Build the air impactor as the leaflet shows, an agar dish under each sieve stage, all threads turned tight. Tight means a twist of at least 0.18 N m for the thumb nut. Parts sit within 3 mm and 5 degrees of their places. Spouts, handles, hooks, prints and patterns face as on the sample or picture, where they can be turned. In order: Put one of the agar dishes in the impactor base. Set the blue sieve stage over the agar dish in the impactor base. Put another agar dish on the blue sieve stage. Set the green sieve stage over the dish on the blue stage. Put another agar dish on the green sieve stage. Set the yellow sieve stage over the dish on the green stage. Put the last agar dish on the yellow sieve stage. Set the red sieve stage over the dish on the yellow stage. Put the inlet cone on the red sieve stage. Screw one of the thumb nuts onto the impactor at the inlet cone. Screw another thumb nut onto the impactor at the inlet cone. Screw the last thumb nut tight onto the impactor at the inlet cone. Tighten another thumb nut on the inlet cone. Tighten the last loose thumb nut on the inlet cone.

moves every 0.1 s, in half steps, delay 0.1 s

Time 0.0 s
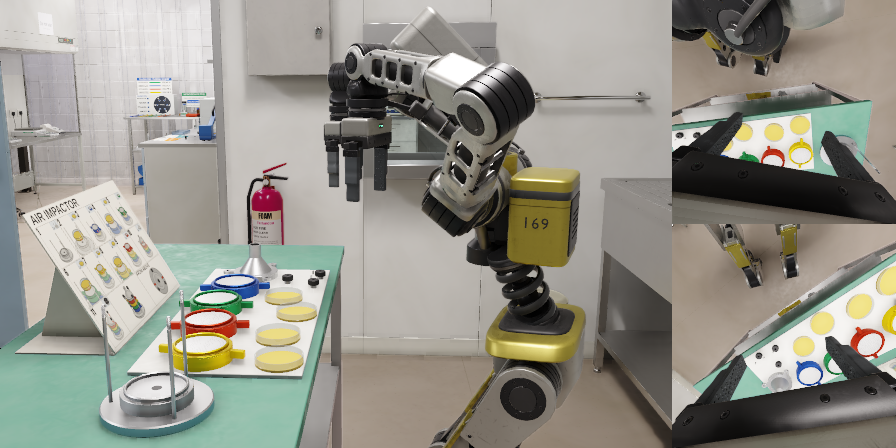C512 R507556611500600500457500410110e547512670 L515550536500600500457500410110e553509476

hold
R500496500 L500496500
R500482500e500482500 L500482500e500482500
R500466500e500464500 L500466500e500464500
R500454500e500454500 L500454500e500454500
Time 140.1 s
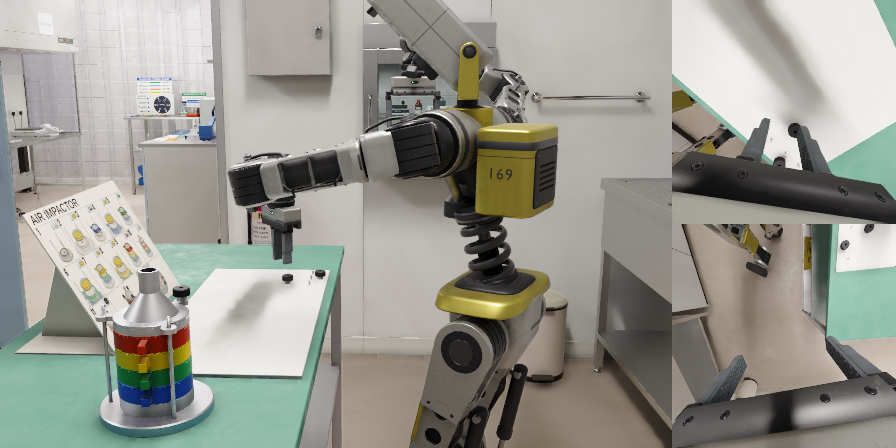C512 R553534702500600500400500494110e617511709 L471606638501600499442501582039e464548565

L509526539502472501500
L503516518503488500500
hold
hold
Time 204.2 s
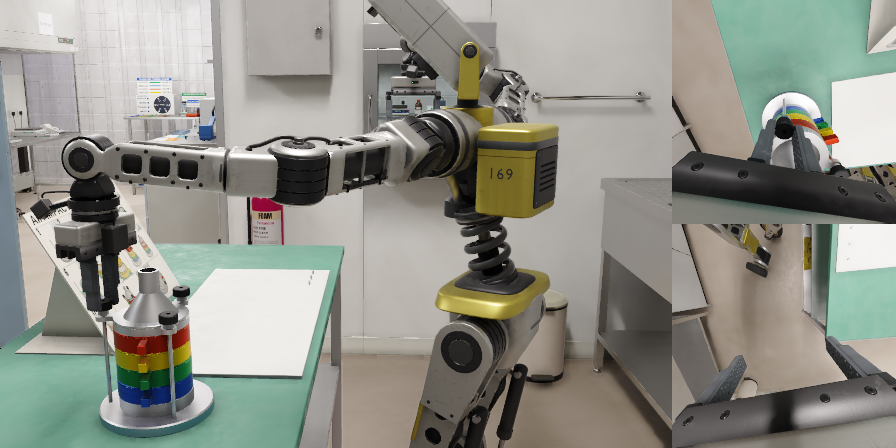C512 R553534702500600500400500494110e617511709 L416582488500600500554500584024e487534491

L499500502501612498500
L499500502501612498500
L499500502501612498500
L499500502503612497500
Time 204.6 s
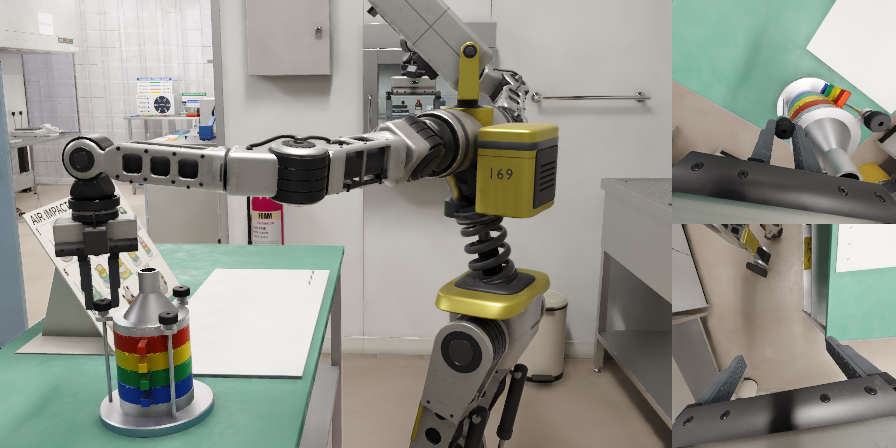C512 R553534702500600500400500494110e617511709 L415582488499600499600501506024e488533490

L500500503503612497500
L500500503503614497500
L500500503501614496500
L502502501501612496500
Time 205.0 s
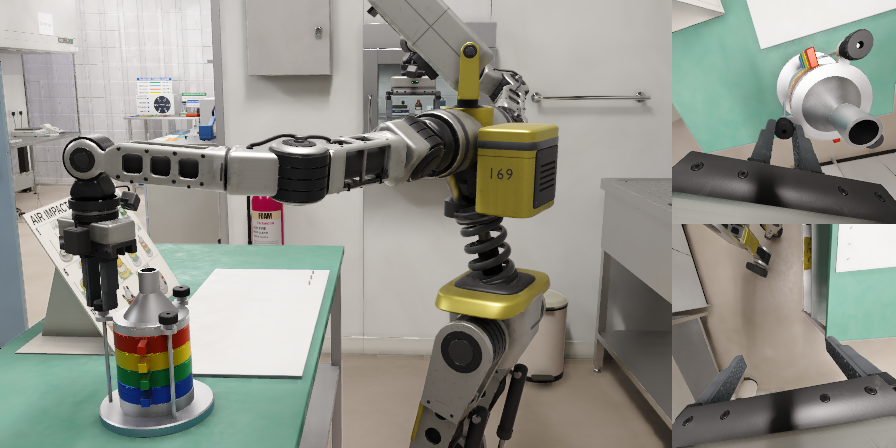C512 R553534702500600500400500494110e617511709 L415582488499600500578501438024e488533490

L502502501500604497510
L502500501500566497509
L502500501500524497500
L502500501500504497500
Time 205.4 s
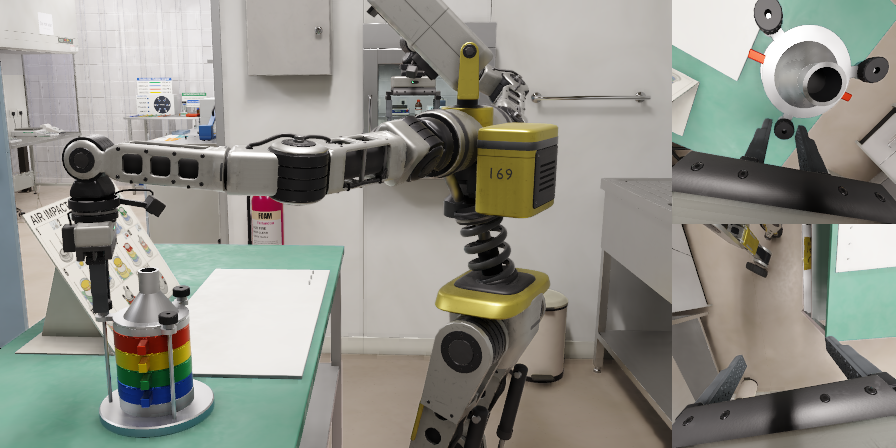C512 R553534702500600500400500494110e617511709 L415582488499600500520500402033e487533491

L500500500500492497500
L500502500500454500500
L500502500499412502500
L501500498499392502500
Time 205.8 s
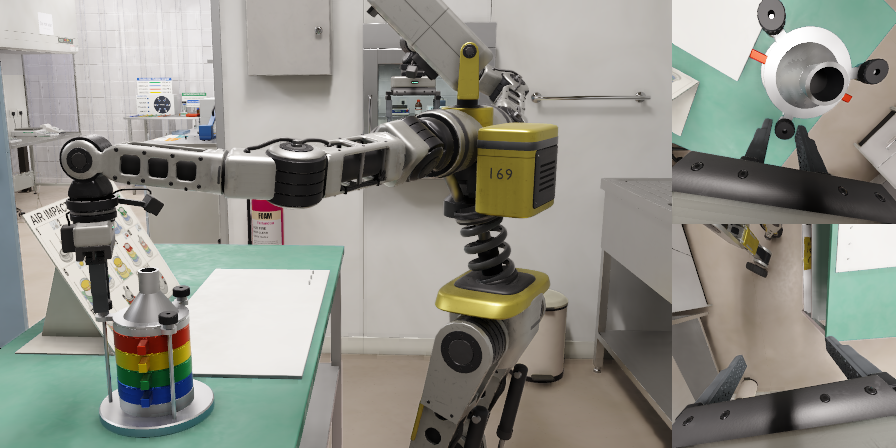C512 R553534702500600500400500494110e617511710 L415582488500600500541500409033e487534491

L500498500500388500500
L500500500500386500500
L499500502500388500500
L500500500498388499500
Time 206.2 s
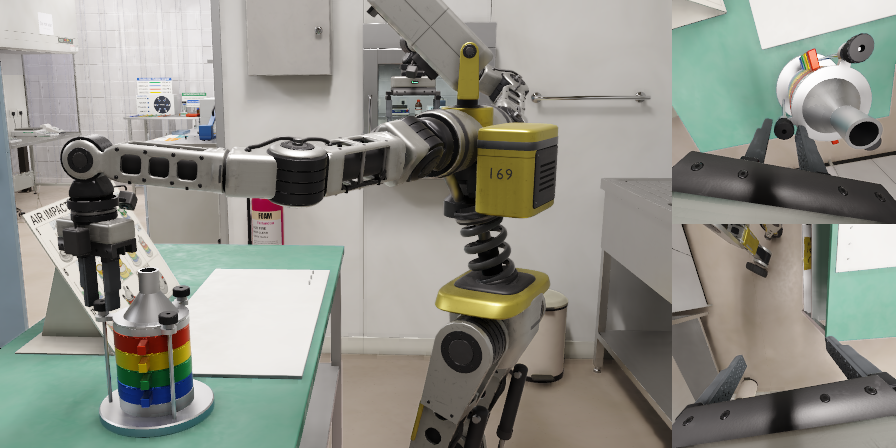C512 R553534702500600500400500494110e617511710 L415582488500600500595500469033e487534491

L500500500499388502500
L500500500499388502500
L501500498500386500500
L500500500500386500500
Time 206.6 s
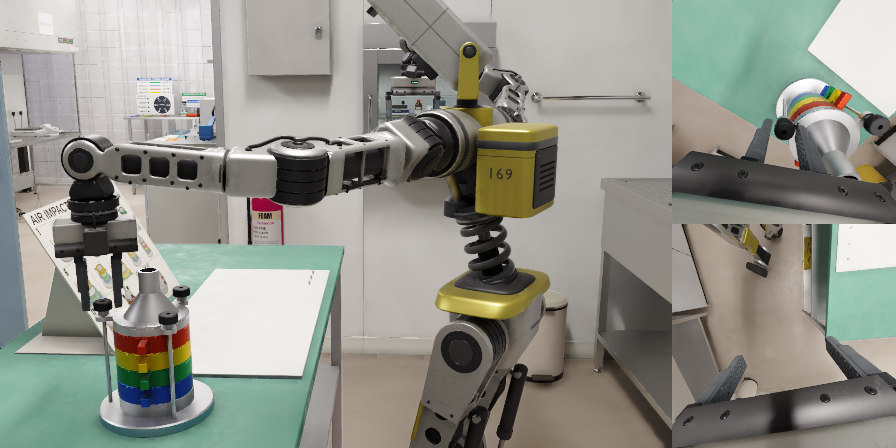C512 R553534702500600500400500494110e617511710 L415582488500600500587500549033e487534491

L499500502498388499500
L499500502498388499500
L500500500499388502500
L501500498499388502500
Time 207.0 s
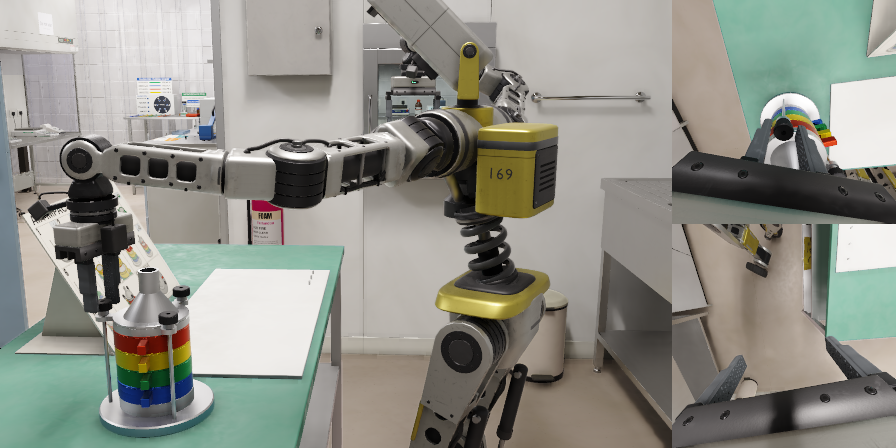C512 R553534702500600500400500494110e617511710 L415582488501600500522500598033e487534491

L501500498497388500500
L499500502500388500500
L499500502500388500500
L500500500500386500500
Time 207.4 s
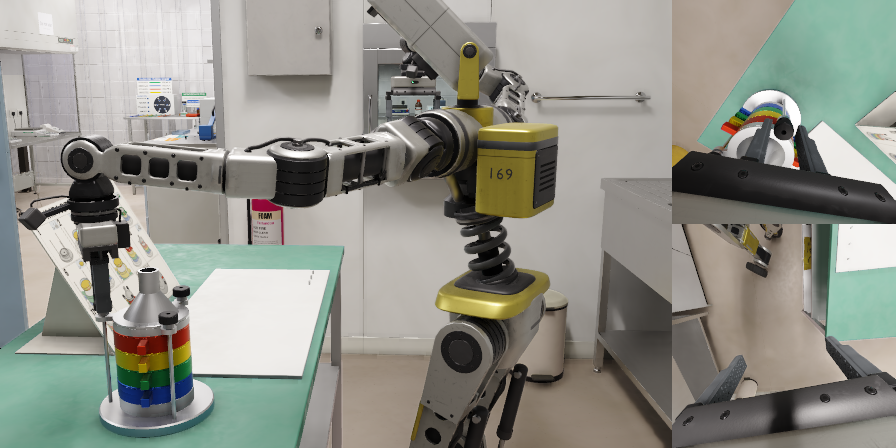C512 R553534702500600500400500494110e617511709 L415582488500600500451500587033e487534491

L500500500497386500500
L501500498497388500500
L502500501500388500500
L500500500500388500500
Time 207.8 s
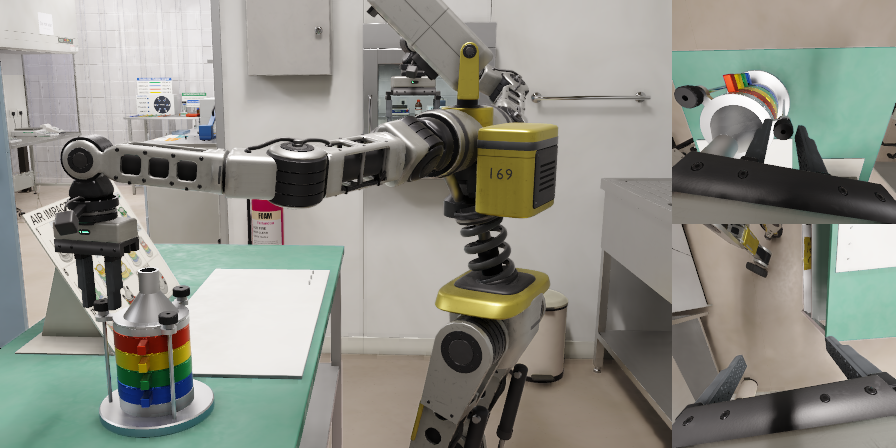C512 R553534702500600500400500494110e617511709 L415582488500600500402500522033e487534491

L500500500500388500500
L500500500500388500500
L500500500497388500500
L500500500498386499500
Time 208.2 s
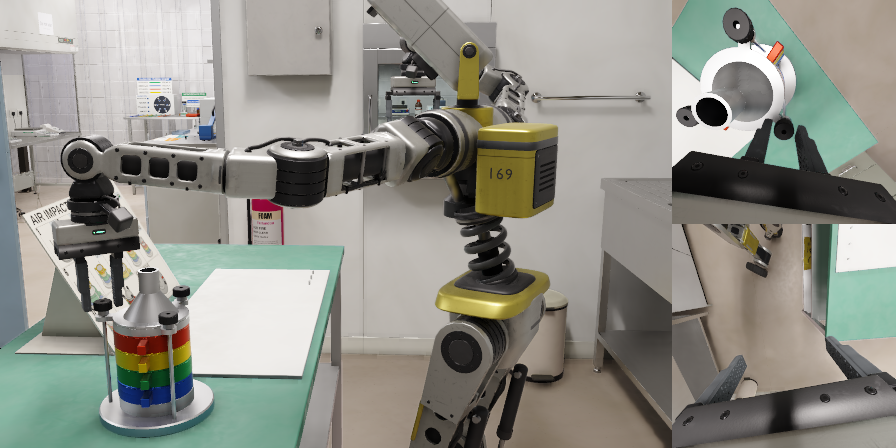C512 R553534702500600500400500494110e617511710 L415582488500600500424500434033e487534491

L500500500500394500500
L500500500500434500500
L500500500500476500500
L500500500
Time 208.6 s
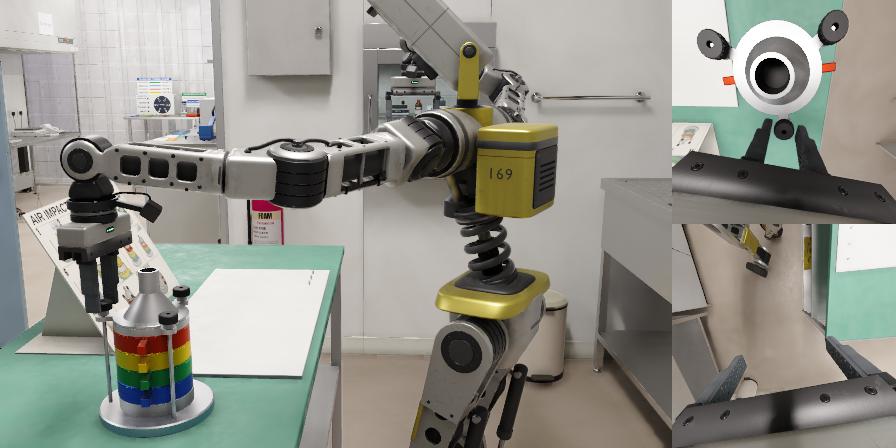C512 R553534702500600500400500494110e617511710 L415582488500600500474500403033e487535491

L500500500500500500481
hold
hold
hold
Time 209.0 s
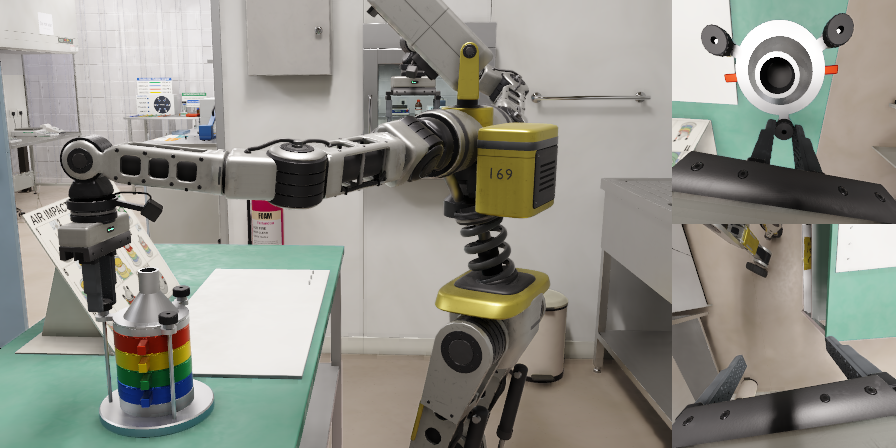C512 R553534702500600500400500494110e617511710 L415582488500600500476500403024e487535491

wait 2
L500500500500548500500
L500500500500594500500
L500500500500610500500
L500500500500612500500
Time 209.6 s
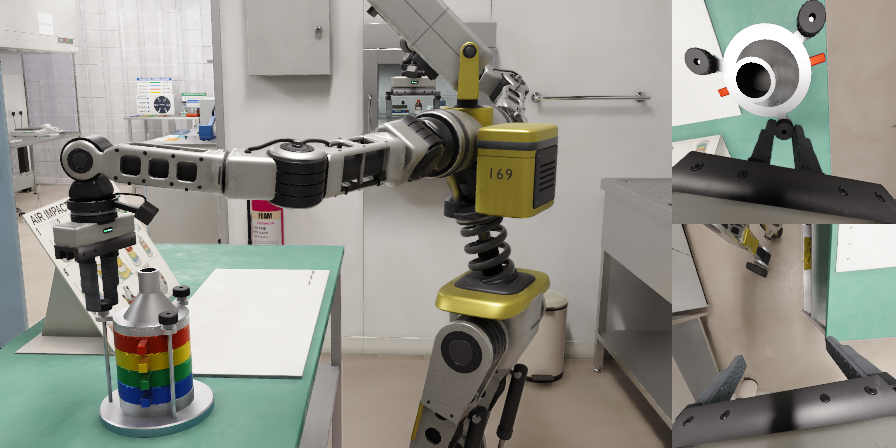C512 R553534702500600500400500494110e617511710 L415582488500600500445500416024e487535491

L500500500503612500500
L500500500503612500500
L500500500501614498500
L500500500501614498500
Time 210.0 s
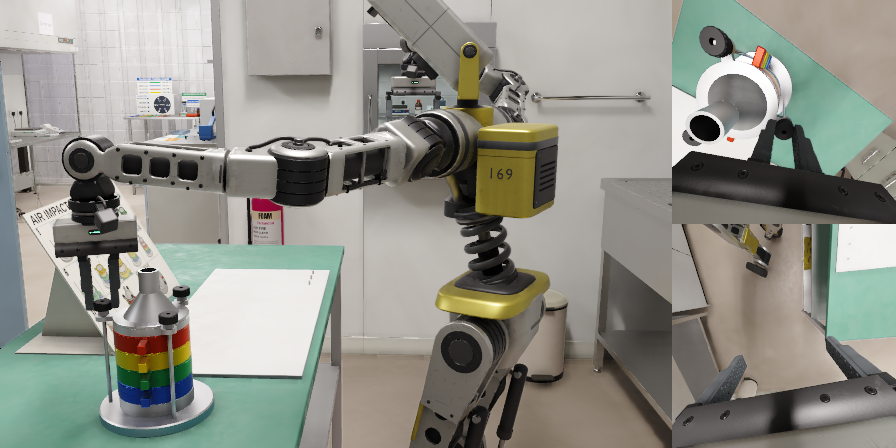C512 R553534702500600500400500494110e617511710 L415582488500600499400499494024e487534491

L500500500503612497500
L500500500503612497500
L500500500503612497500
L500500500501612498500
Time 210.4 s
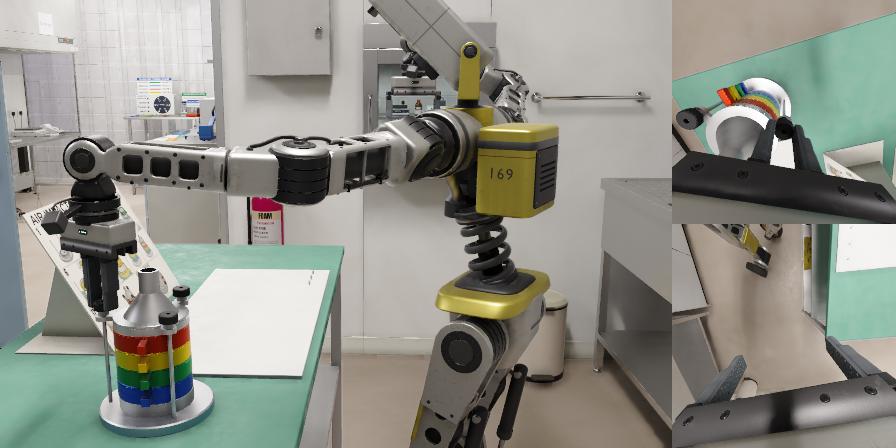C512 R553534702500600500400500494110e617511710 L416582488499600500429500570024e488534490

L498500499500612497500
L498500499500614497500
L498500499501614498500
L499500502501612498500
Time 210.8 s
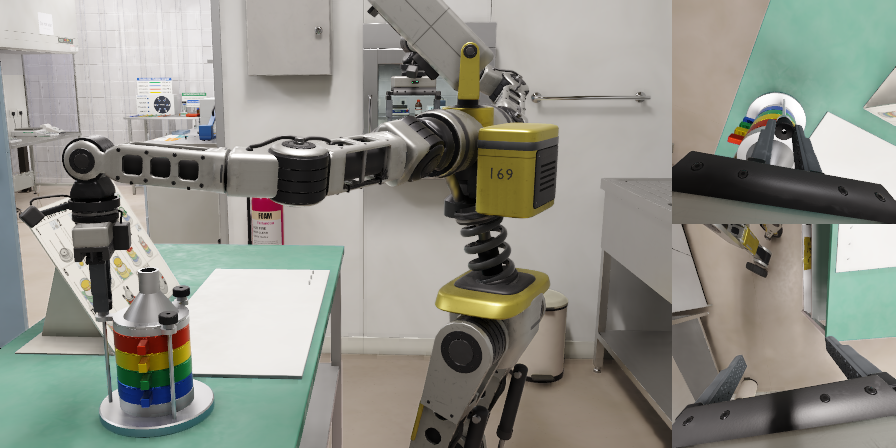C512 R553534702500600500400500494110e617511710 L416582488499600500494500600024e487534491

L499500502501612498500
L499500502501612498500
L499500502501612498500
L499500502501612498500
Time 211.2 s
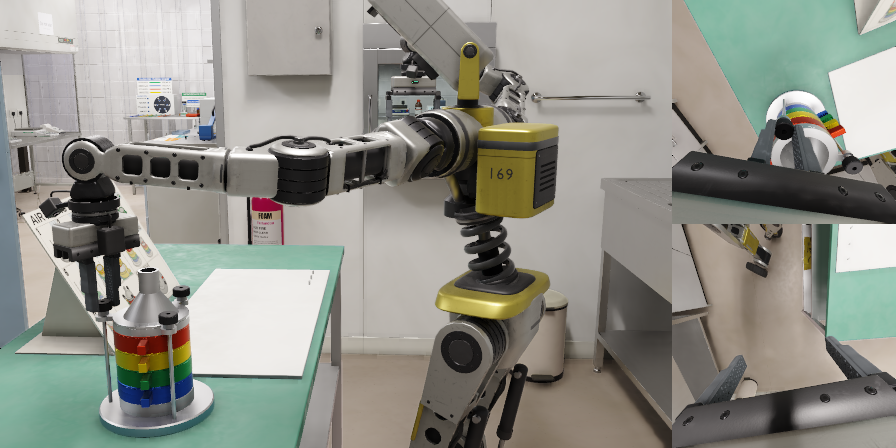C512 R553534702500600500400500494110e617511709 L416582488499600500570500571024e487534491

L499500502501614498500
L499500502501614498500
L499500502501612498500
L499500502500612497500
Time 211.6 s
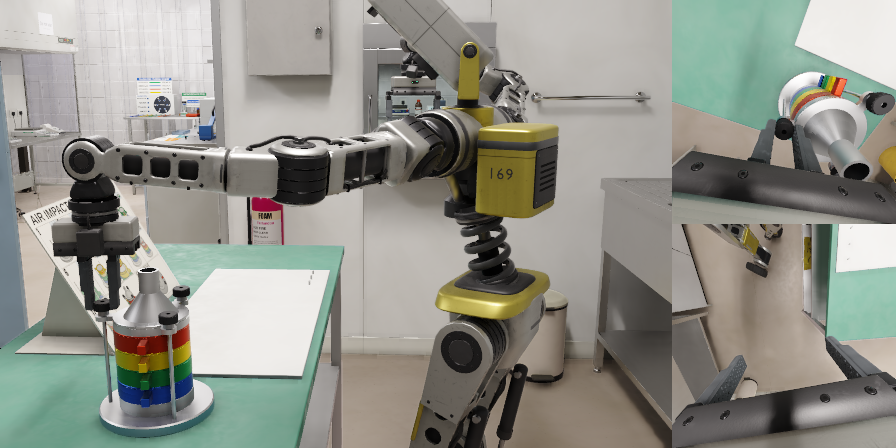C512 R553534702500600500400500494110e617511710 L415582488499600500599501485024e487534491

L499500502500612497500
L500500500500614497500
L502500501500614497500
L502500501500604497510
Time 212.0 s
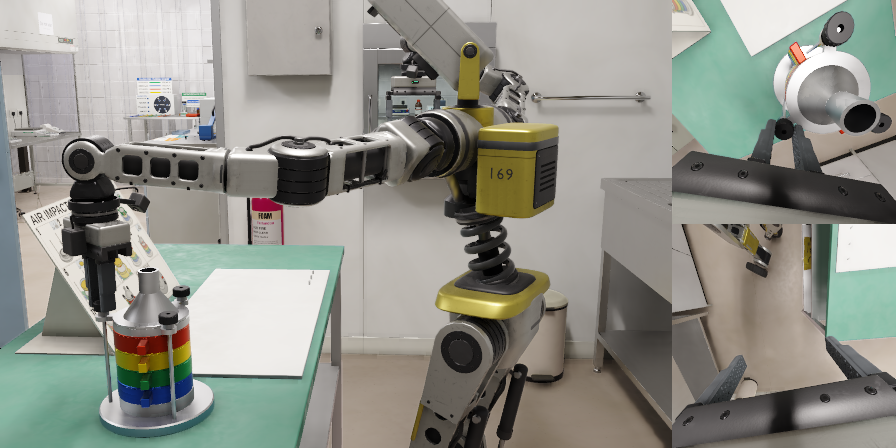C512 R553534702500600500400500494110e617511710 L415582488499600500555501417024e488533491

L500500500500566497509
L502502501500518497500
L502502501500458500500
L500500500498412499500
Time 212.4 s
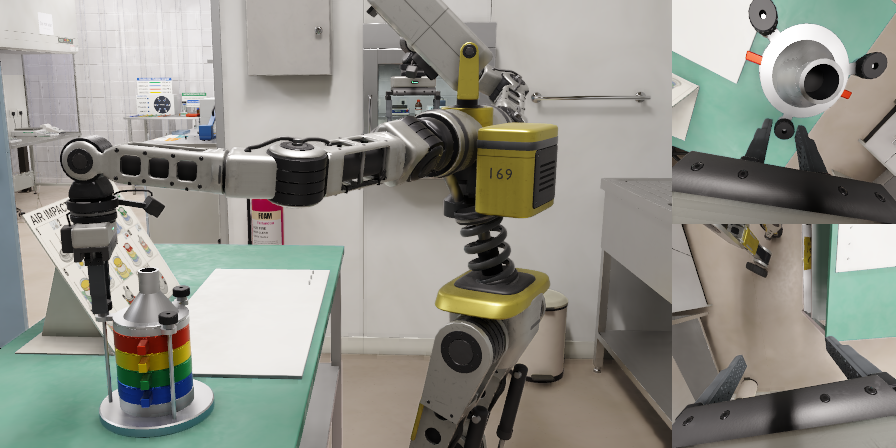C512 R553534702500600500400500494110e617511709 L415582488500600500524500403033e487534491

L500500500498390499500
L500500500499388502500
L501498498499388502500
L500500500500388500500
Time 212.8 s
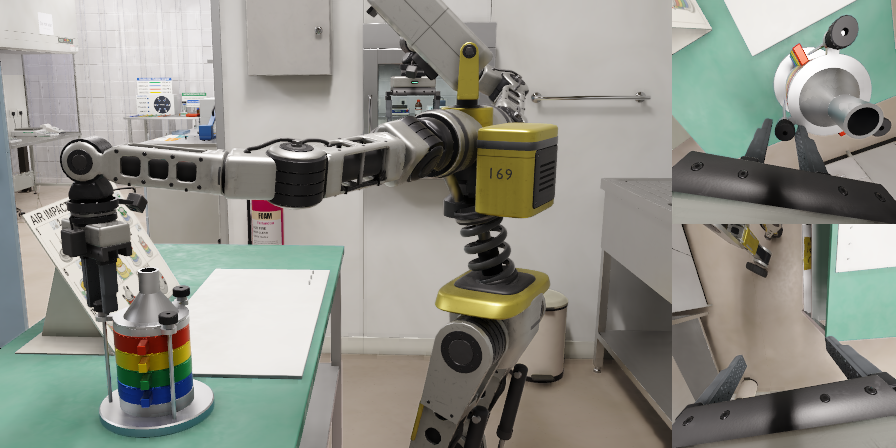C512 R553534702500600500400500494110e617511710 L415582488500600500586500449033e487534491

L499502502500386500500
L500500500500386500500
L501498498497388500500
L500500500497388500500
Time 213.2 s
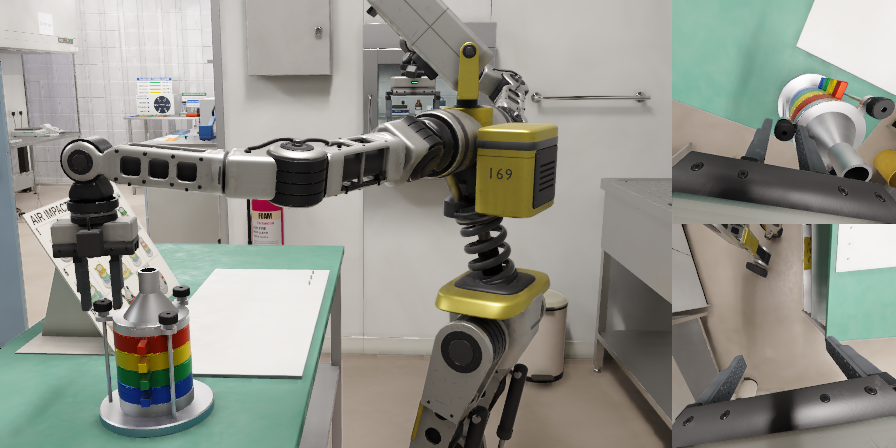C512 R553534702500600500400500494110e617511710 L415582488500600500598500520033e487534491

L499502502500388500500
L500500500500388500500
L500500500499388502500
L500500500497388500500
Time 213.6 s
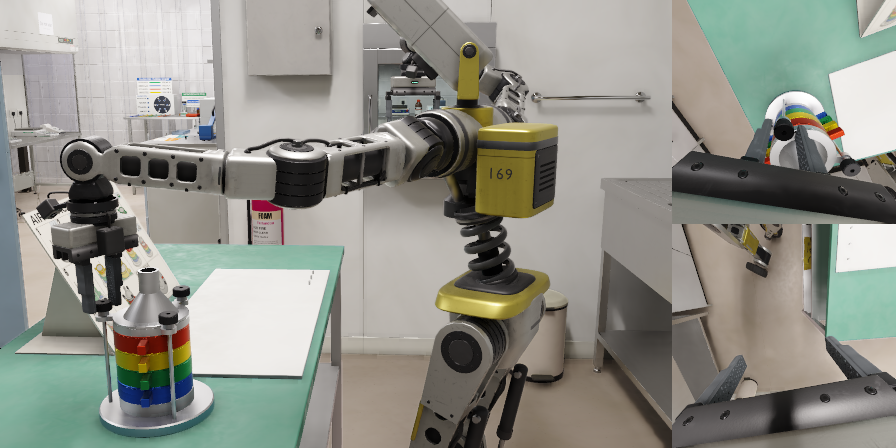C512 R553534702500600500400500494110e617511710 L415582488500600500551500586033e487535491

L500500500500388500500
L500500500500386500500
L501500498497386500500
L500500500499388502500
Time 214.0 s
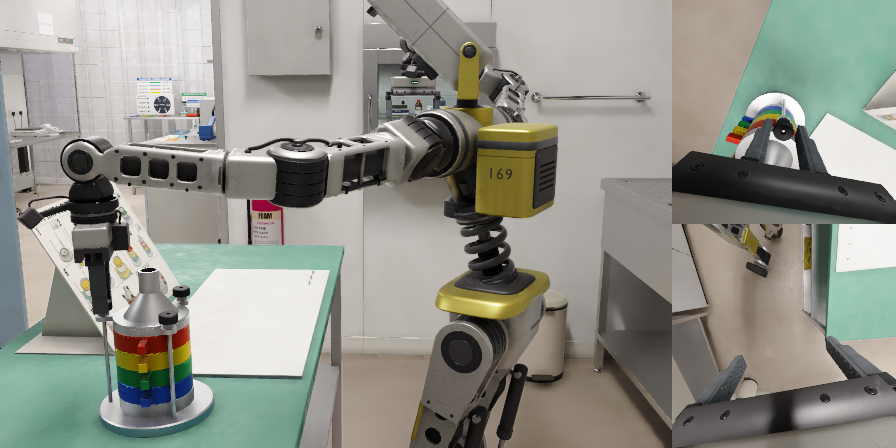C512 R553534702500600500400500494110e617511710 L415582488500600500470500596033e487534491

L500498500499388502500
L500500500500388500500
L499500502500388500500
L500500500500388500500
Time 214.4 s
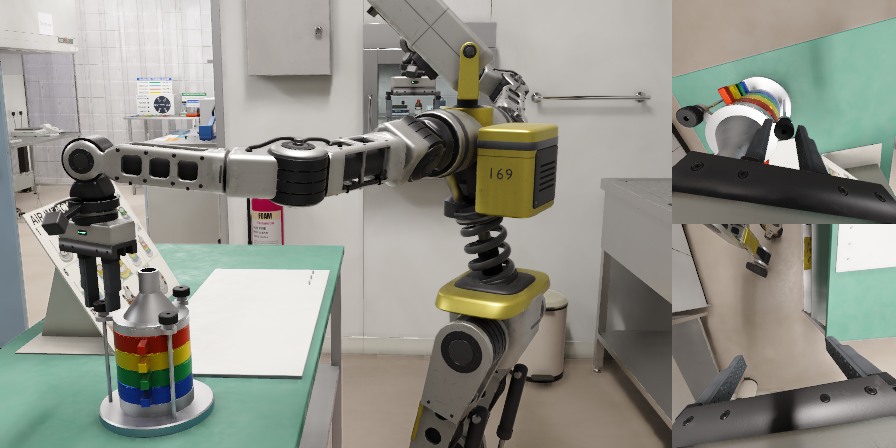C512 R553534702500600500400500494110e617511710 L415582488500600500405500533033e487534491

L500500500498388499500
L500500500498388499500
L500502500499388502500
L501500498499386502500
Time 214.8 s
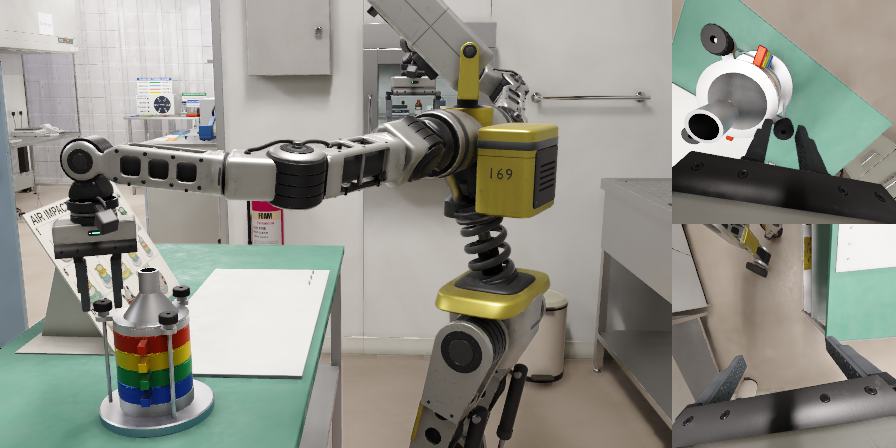C512 R553534702500600500400500494110e617511709 L415582488500600500408500462033e487535491

L501500498500386500500
L499500502500396500500
L499500502500434500500
hold
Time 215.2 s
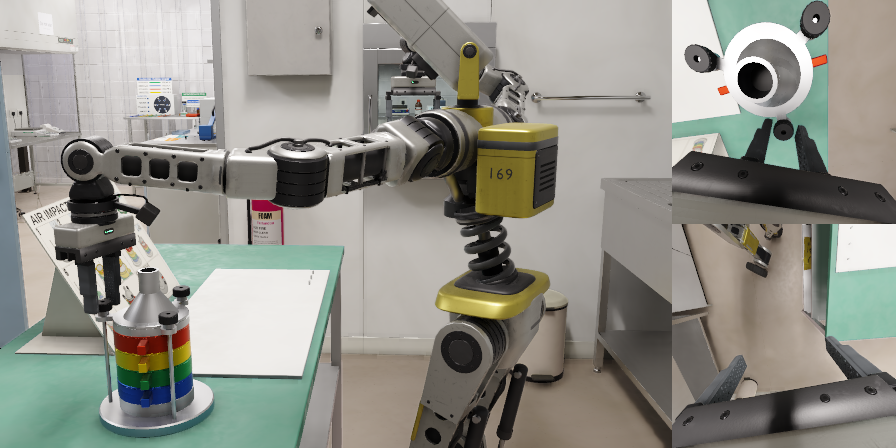C512 R553534702500600500400500494110e617511710 L415582488500600500471500404033e487535491

L501500498500496500500
L500500500500500500481
L500500500
hold
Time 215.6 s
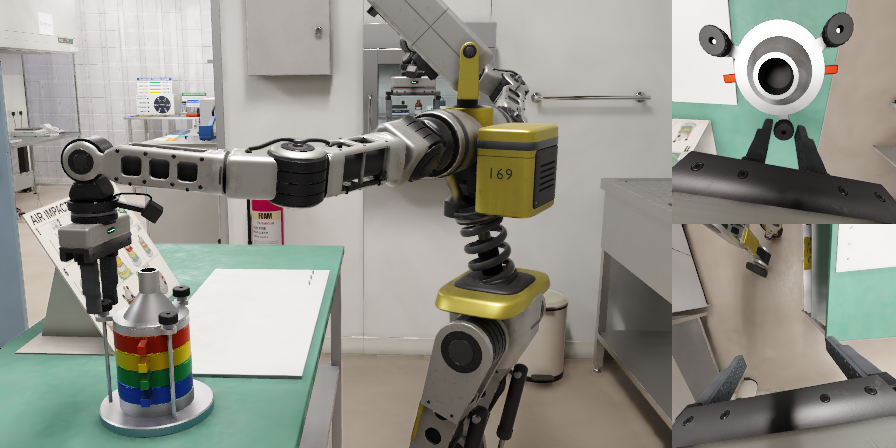C512 R553534702500600500400500494110e617511710 L415582488500600500476500403024e487534491

hold
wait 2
L500500500500546500508
L500500500500594500500
L500500500500612500500
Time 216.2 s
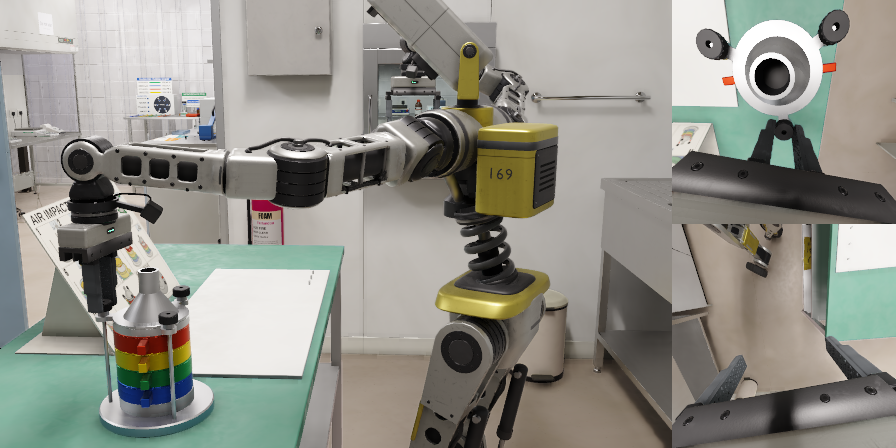C512 R553534702500600500400500494110e617511710 L415582488500600500463500407024e487534491

L500500500501612498500
L500500500501612498508
L500500500501612498500
L500500500501612498500
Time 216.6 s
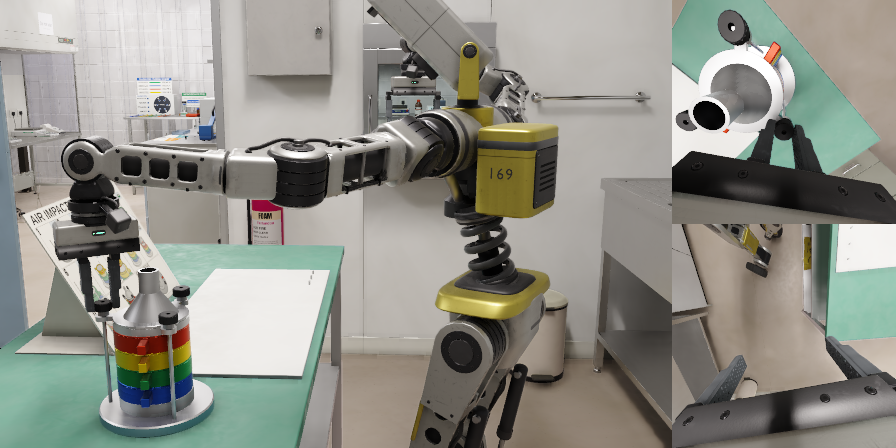C512 R553534702500600500400500494110e617511710 L415582488500600500407500464025e487534491

L500500500501612498500
L500500500501612498500
L500500500501614498500
L500500500501614498500
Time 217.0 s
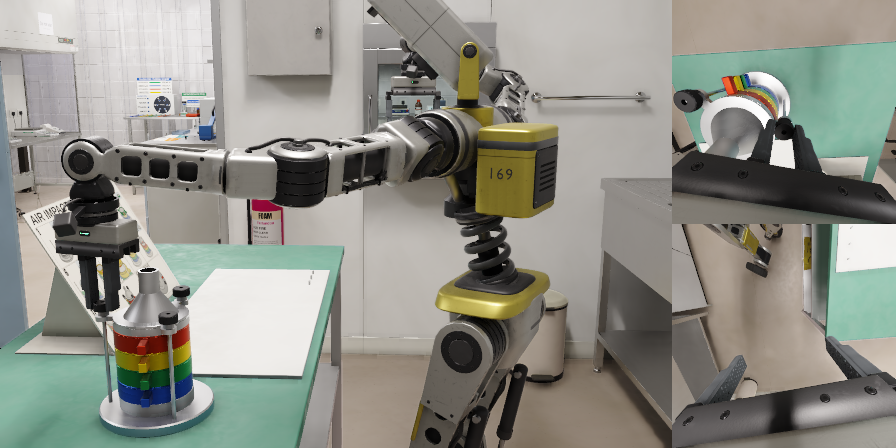C512 R553534702500600500400500494110e617511709 L415582488500600500416500554025e487534491

L500500500501612498500
L500500500503612500500
L500500500503612500500
L500500500503612500500
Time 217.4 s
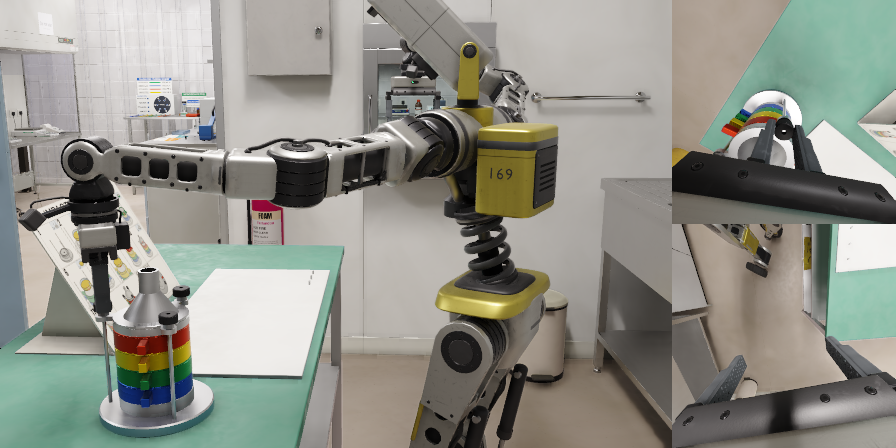C512 R553534702500600500400500494110e617511709 L415582488500600500474501597025e487534491

L499500502503614500500
L500500500503614500500
L500500500503612500500
L500500500503612497500
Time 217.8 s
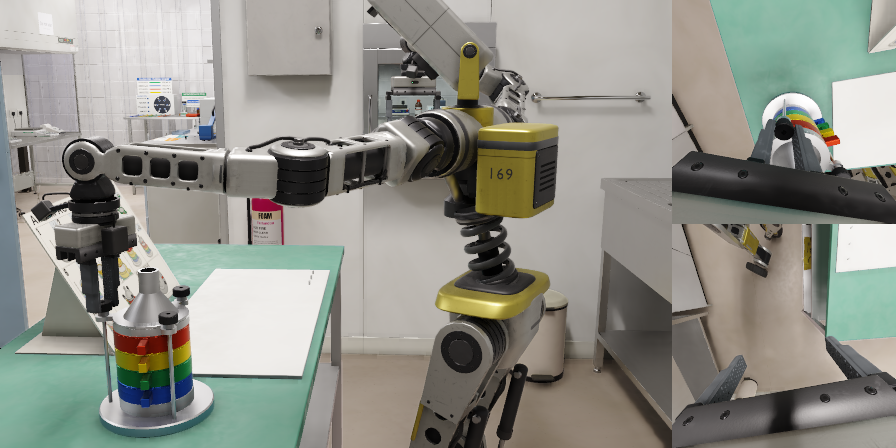C512 R553534702500600500400500494110e617511710 L415582488499600499563501578025e488533490

L500500500503612497500
L500500500501612498500
L500500500501612498500
L500500500501614498500
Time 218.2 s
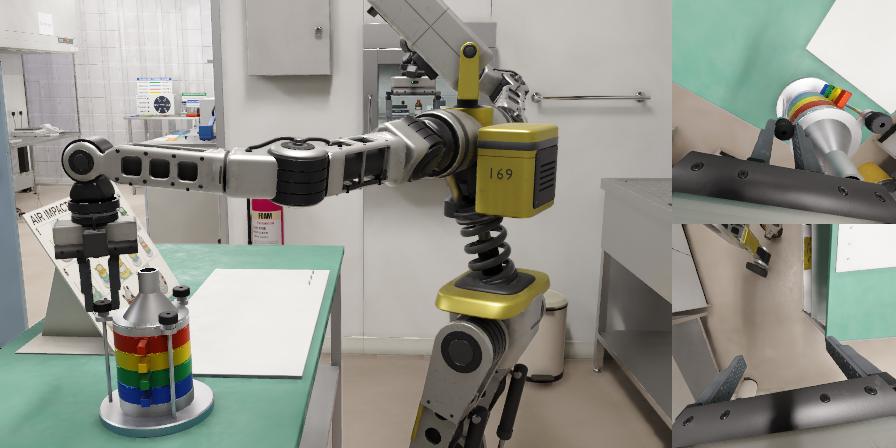C512 R553534702500600500400500494110e617511710 L415582488500600499599500516025e487534491

L500500500501614498500
L500500500501612498500
L500500500501612498500
L500500500501614498500
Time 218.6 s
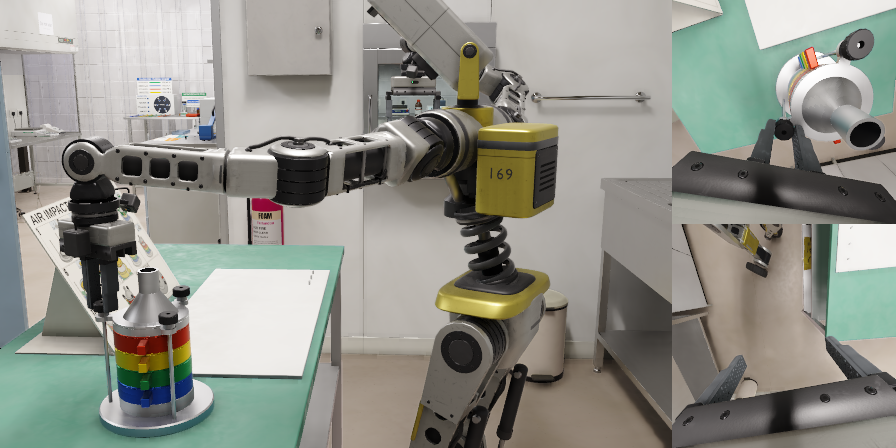C512 R553534702500600500400500494110e617511710 L415582488500600500579500438025e487534491

L500500500501606498510
L500500500501568498509
L500500500501528498500
hold
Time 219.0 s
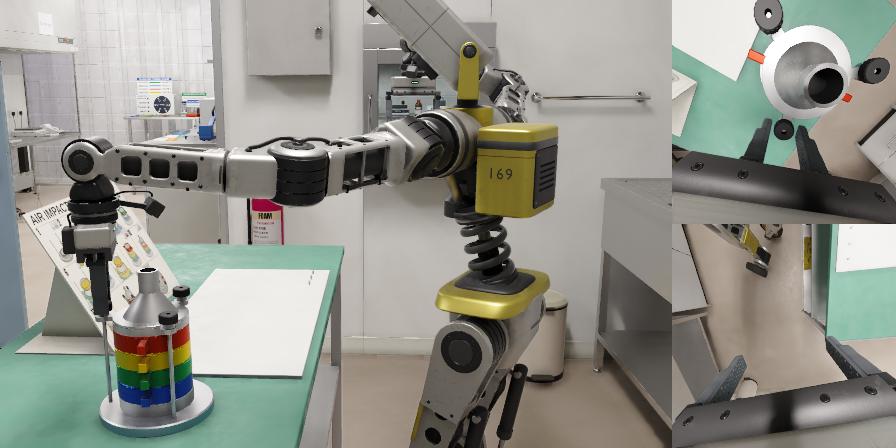C512 R553534702500600500400500494110e617511709 L415582488500600500521500402034e487534491

L500500500500494500500
L500500500500460500500
L500500500499426502500
L500500500499408502500
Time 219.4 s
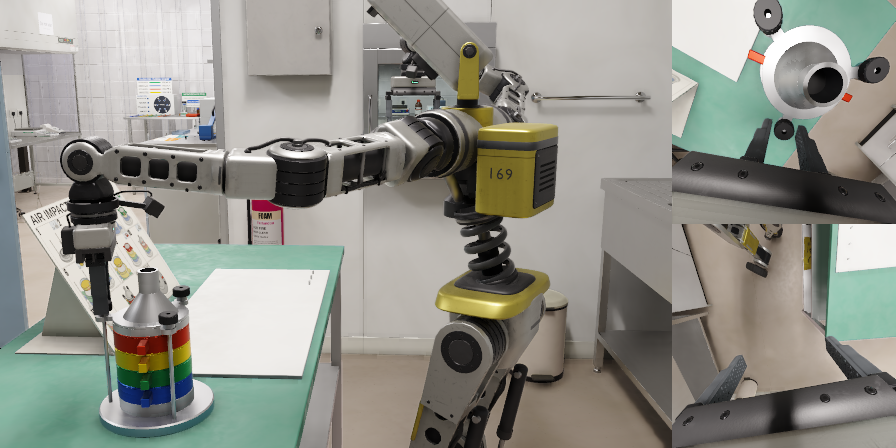C512 R553534702500600500400500494110e617511709 L415582488500600500530500405034e487534491

L500500500500404500500
L500500500500404500500
L500500500500406500500
L502498501500406500500
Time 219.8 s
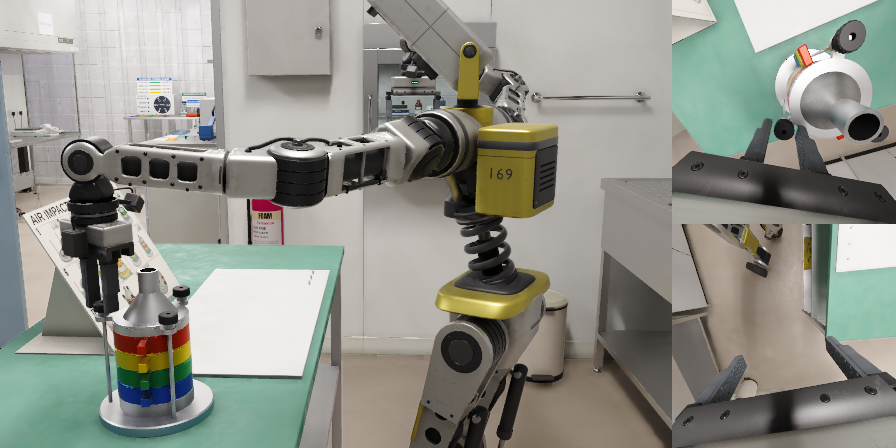C512 R553534702500600500400500494110e617511710 L415582488500600500588500453034e487534491

L502498501500404500500
L500500500498404499500
L498500499498406499500
L499500502499406502500
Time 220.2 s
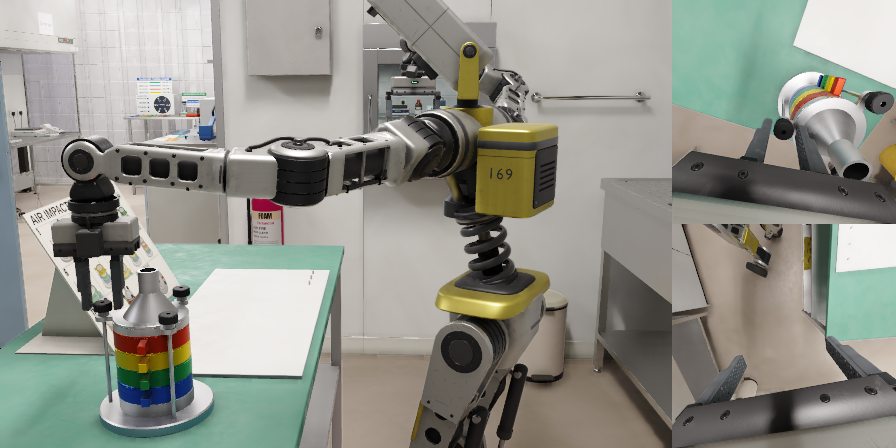C512 R553534702500600500400500494110e617511710 L416582488500600500599500513034e487534491

L500500500499412502500
L501500498500444500500
L500500500
L499500502500496500500
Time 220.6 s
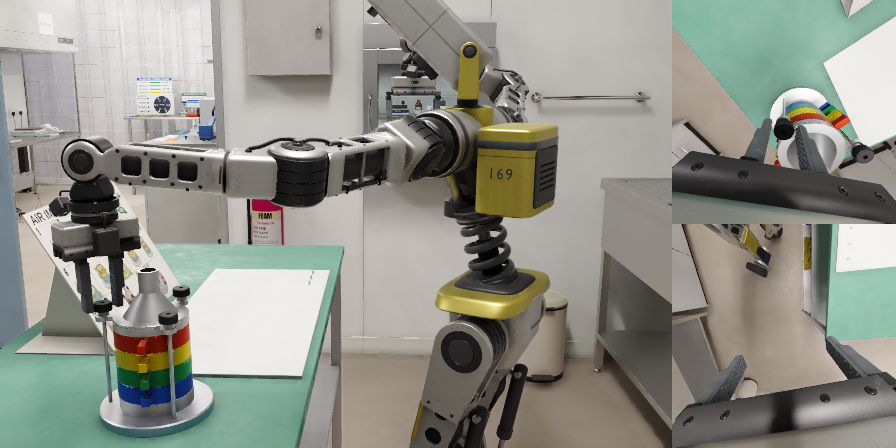C512 R553534702500600500400500494110e617511710 L416582488500600500575500566034e487534491

L499500502500500500497
L500500500
L501500498500500500497
hold
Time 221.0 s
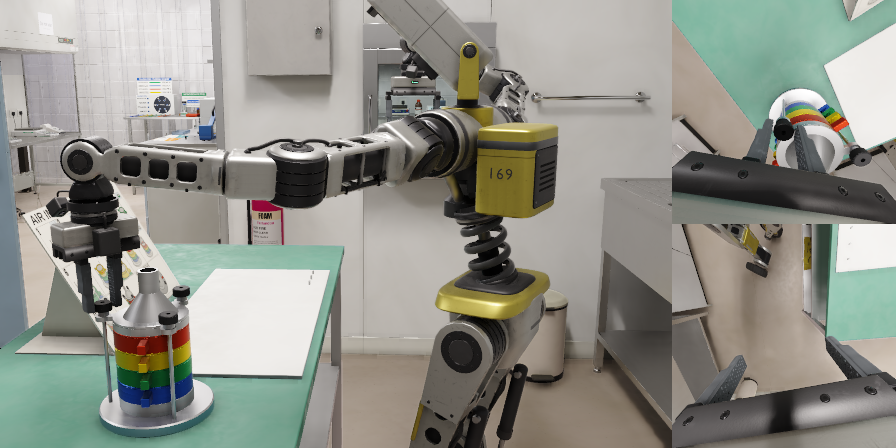C512 R553534702500600500400500494110e617511710 L415582488500600500574500567031e487535491

L500500500500500500497
hold
L499500502500502500497
hold
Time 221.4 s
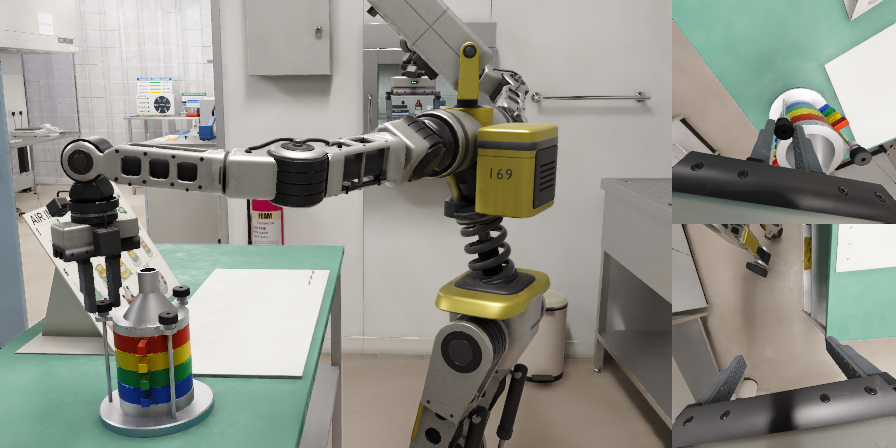C512 R553534702500600500400500494110e617511710 L415582488500600500574500567025e487534491

hold
L500500500500500500496
L500500500500500500508
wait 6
L499500502500546500500
L499500502500590500500
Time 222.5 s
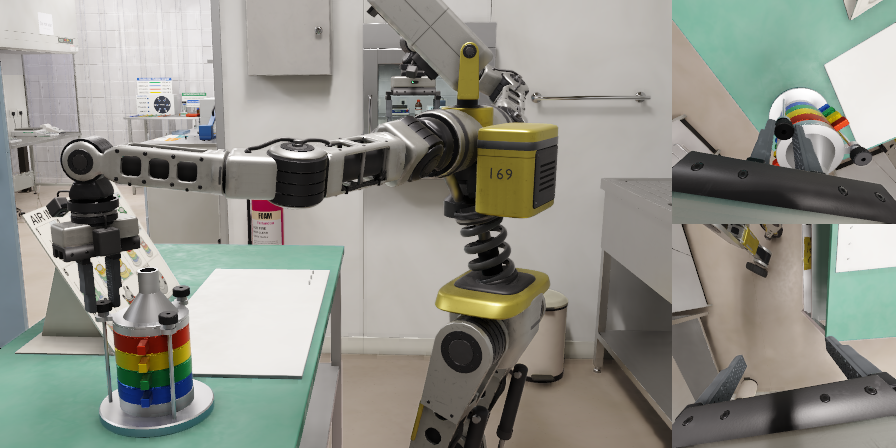C512 R553534702500600500400500494110e617511710 L415582488500600500574500567025e487534491

L500500500502610501508
L500500500503612500500
L501500498501612498500
L500500497501604498500
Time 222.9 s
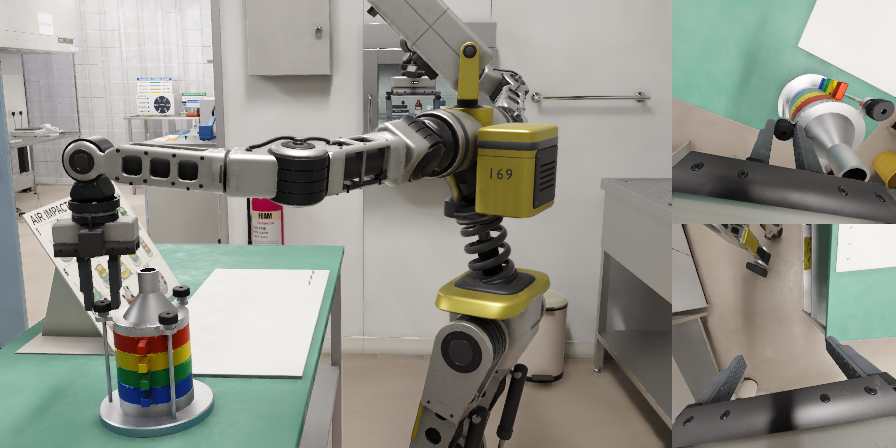C512 R553534702500600500400500494110e617511710 L415582488500600500600500491026e487534491

L498500499500566500500
L498500499500526500500
hold
hold
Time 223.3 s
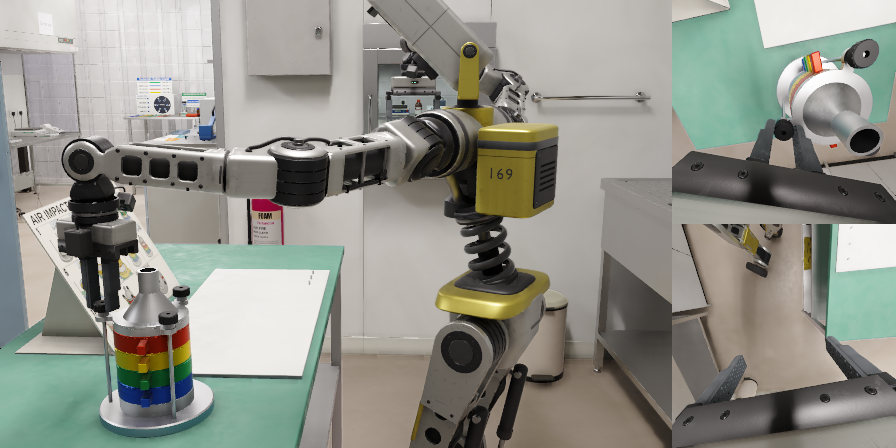C512 R553534702500600500400500494110e617511710 L416582488500600500588500453026e487534491

L498500499500544500504
L498500499500582500500
L500500500500562500500
L500500500500526500500
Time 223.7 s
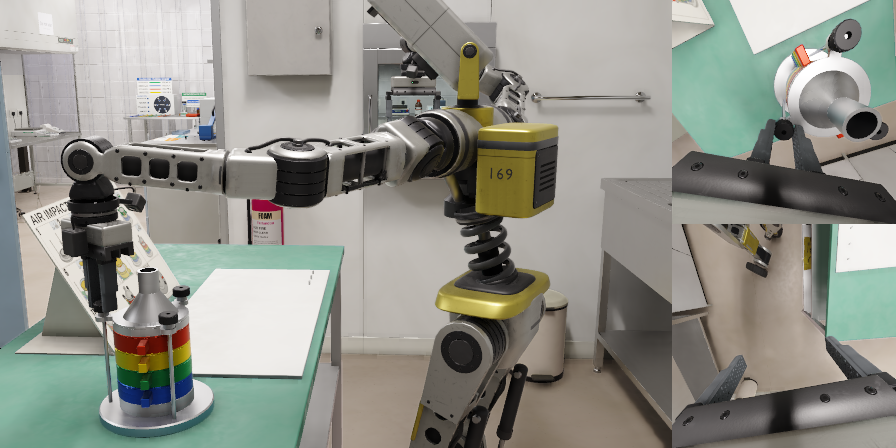C512 R553534702500600500400500494110e617511709 L415582488500600500568500426025e487534491

L500500500500508500504
hold
hold
hold
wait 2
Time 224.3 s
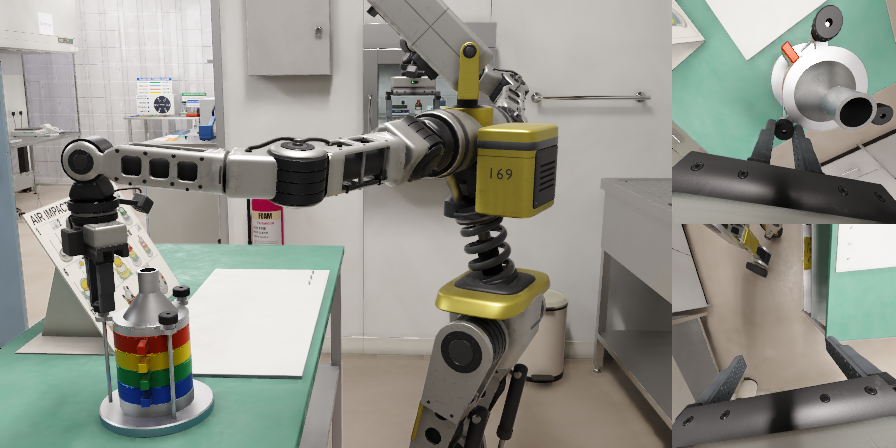C512 R553534702500600500400500494110e617511709 L415582488500600500564500423024e487534491

hold
L500500500500530500500
L500500500500554500500
L500500500500542500500
hold
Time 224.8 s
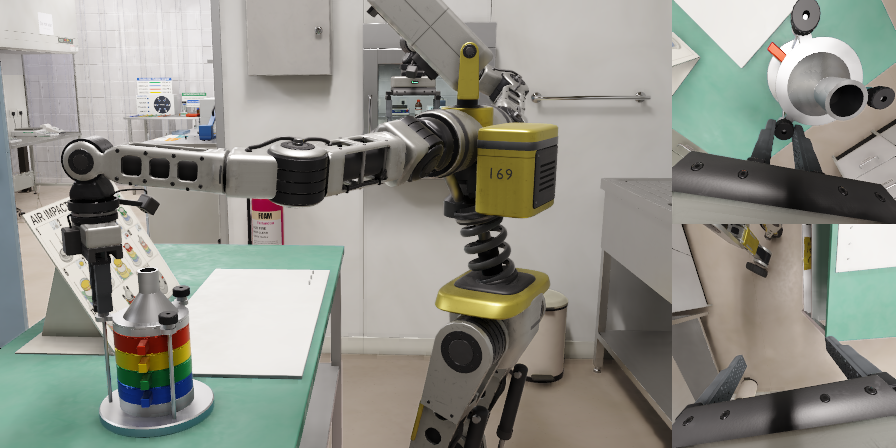C512 R553534702500600500400500494110e617511710 L415582488500600500546500411024e487534491

L500500500500508500500
hold
hold
hold
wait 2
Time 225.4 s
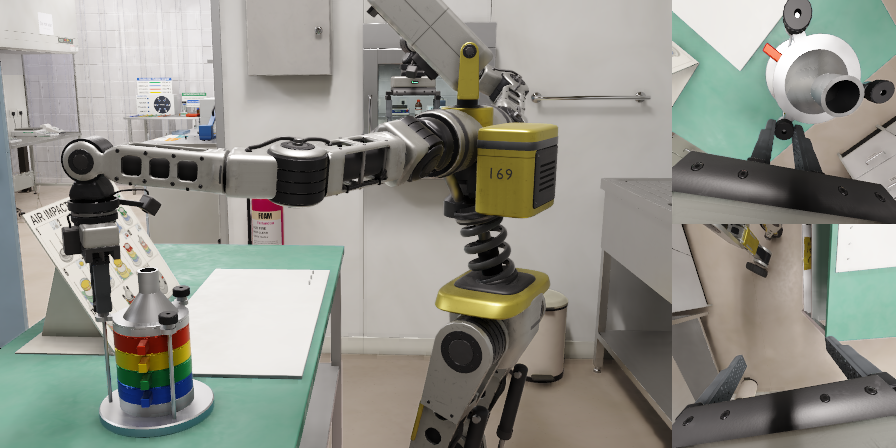C512 R553534702500600500400500494110e617511710 L415582488500600500544500410024e487534491

L500500500500504500510
L500500500500504500509
hold
hold
